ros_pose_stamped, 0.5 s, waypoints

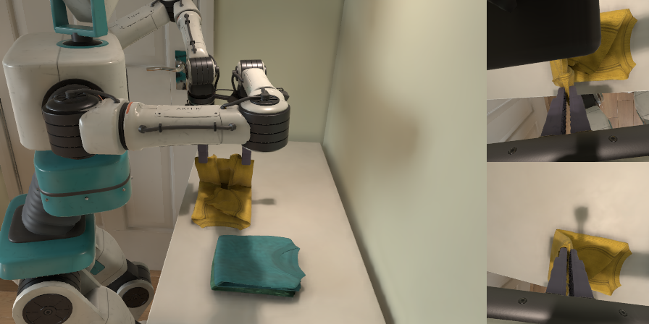R 452 8 137, 8 19 -98, -35 -92 -20, 5. L 341 52 136, 7 18 -98, -35 -92 -20, 7. Base. Camera 92 -909 630, 32 83 -45, 94 -34 5
right_pose: {position: {x: 0.4516, y: 0.0077, z: 0.1375}, orientation: {x: -0.979, y: 0.179, z: -0.021, w: 0.099}}
right_gripper: {position: 0.0051}
left_pose: {position: {x: 0.3407, y: 0.0520, z: 0.1363}, orientation: {x: -0.979, y: 0.179, z: -0.018, w: 0.098}}
left_gripper: {position: 0.0071}
base: {forward: 0.0000, left: 0.0000, turn_left: 0.000}

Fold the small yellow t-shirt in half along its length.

right_pose: {position: {x: 0.4336, y: -0.0393, z: 0.1127}, orientation: {x: -0.976, y: 0.180, z: -0.020, w: 0.120}}
right_gripper: {position: 0.0000}
left_pose: {position: {x: 0.3234, y: 0.0056, z: 0.1124}, orientation: {x: -0.977, y: 0.179, z: -0.023, w: 0.116}}
left_gripper: {position: 0.0060}
